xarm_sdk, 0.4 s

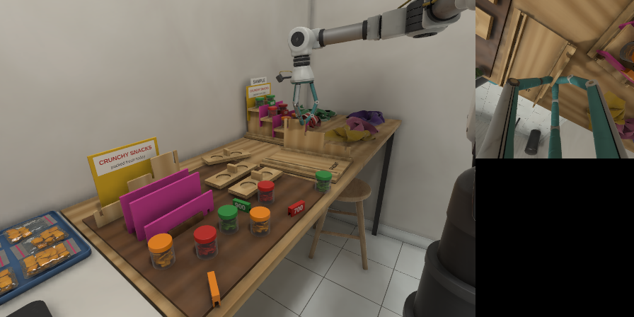R 506 -467 137, -8 2 -100, 5 -100 -2, 1, tips 0 -11 198, 6 3 197, -2 3 198. Base. Camera 73 414 370, 62 -70 -36, -76 -65 -6
arm.set_servo_cartesian([505.6, -466.7, 136.9, -178.7, 4.8, 2.7])
arm.set_gripper_position(6)
arm.move_thumb(0.0, -10.7, 198.3)
arm.move_index(5.6, 3.3, 197.2)
arm.move_middle(-2.5, 2.9, 198.2)
base.move(0.0, 0.0, 0.0)

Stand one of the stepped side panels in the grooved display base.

arm.set_servo_cartesian([505.7, -466.5, 129.3, -178.7, 4.8, 2.7])
arm.set_gripper_position(39)
arm.move_thumb(0.0, 3.4, 193.5)
arm.move_index(-9.6, -5.3, 190.7)
arm.move_middle(14.4, -9.0, 189.0)
